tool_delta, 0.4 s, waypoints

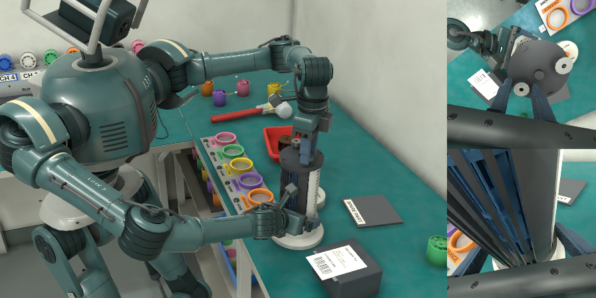R 175 809 1006, 50 47 73, 82 0 -57, 107. L 187 607 977, 0 100 1, 49 -1 87, 33. Base. Camera 871, -1 52 86, 100 2 0

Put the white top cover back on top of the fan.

R500501499500500500490 L498501481500500500500 B500500500
